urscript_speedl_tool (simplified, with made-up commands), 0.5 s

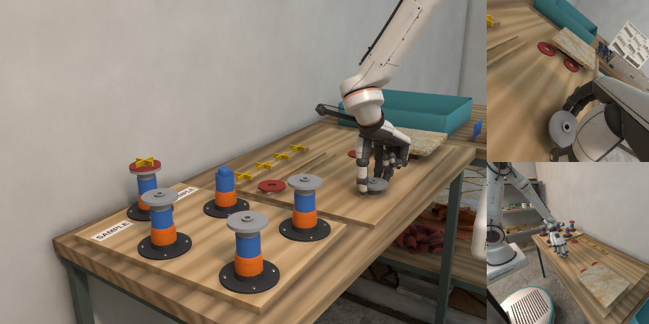R 321 492 1182, -1 100 0, 66 1 75, 78, tips 21 16 177, 34 116 178, 9 114 178, -14 57 94, -30 55 85. Base. Camera 1355, -1 34 94, 100 4 0

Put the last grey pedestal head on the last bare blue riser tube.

speedl(in_tool([0.000, 0.000, 0.000, 0.00, 0.00, 0.00]), a=5)
rq_move(157)
set_thumb([0.000, 0.011, 0.000])
set_index([0.000, -0.016, 0.000])
set_middle([0.000, -0.007, 0.000])
set_ring([0.000, 0.000, 0.000])
set_little([0.000, 0.000, 0.000])
set_base([0.000, 0.000, 0.000])
